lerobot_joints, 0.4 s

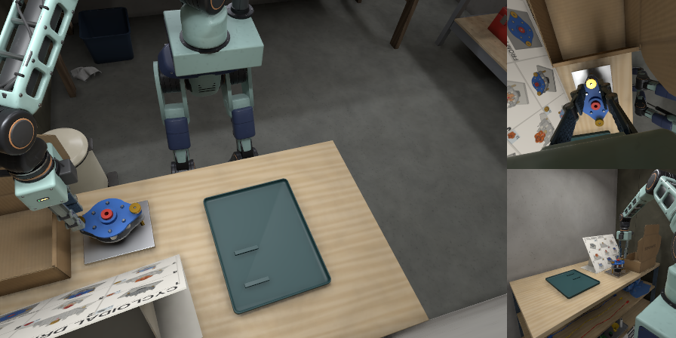R joints 48 49 18 69 -15 65 -125, 520 -376 133, 0 1 -100, -99 -10 -1, 31. Torso joints 364. Base. Camera 905 -142 806, -51 21 -83, 27 96 8
{"j1.pos": 47.8, "j2.pos": 48.7, "j3.pos": 18.3, "j4.pos": 68.7, "j5.pos": -14.7, "j6.pos": 64.7, "j7.pos": -125.0, "grip.pos": 22, "t1.pos": 364.0, "forward.pos": 0.0, "left.pos": 0.0, "turn_left.pos": 0.0}

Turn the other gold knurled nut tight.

{"j1.pos": 50.9, "j2.pos": 47.0, "j3.pos": 25.4, "j4.pos": 72.5, "j5.pos": -20.1, "j6.pos": 64.7, "j7.pos": -153.0, "grip.pos": 22, "t1.pos": 364.0, "forward.pos": 0.0, "left.pos": -0.1, "turn_left.pos": 0.0}
